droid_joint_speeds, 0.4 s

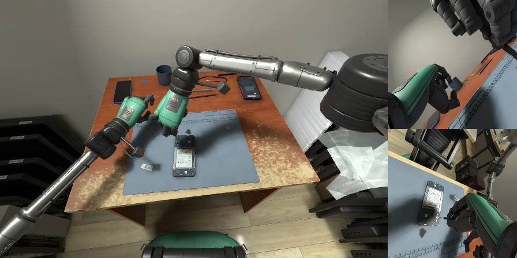R joints 92 15 -94 76 116 -76 -104, 458 63 843, 20 13 -97, -91 41 -13, 0, tips 13 35 124, 21 50 123, 4 52 123, -9 33 67, -19 34 62. L joints 9 39 -22 106 -18 -4 46, 574 162 824, 74 -24 -63, -53 37 -76, 11, tips 17 -29 106, 18 -65 108, 7 -44 74, -10 -40 66, -21 -39 60. Torso joints 217. Base. Head 0 44. Camera 148 0 1257, 60 0 -80, 0 -100 0

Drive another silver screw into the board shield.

[0.03, 0.16, -0.04, 0.26, -0.10, 0.35, 0.61, 1.00, 0.000, 0.000, 0.000, 0.000, 0.000, 0.000, 0.000, 0.000, 0.000, 0.000, 0.000, 0.000, 0.000, 0.000, 0.000, 0.00, 0.00, 0.00, -0.01, 0.00, 0.01, 0.00, 0.88, 0.000, 0.000, 0.000, 0.000, 0.000, 0.000, 0.000, 0.000, 0.000, 0.000, 0.000, 0.000, 0.000, 0.000, 0.000, 0.001, 0.000, 0.000, 0.000, 0.00, 0.00]
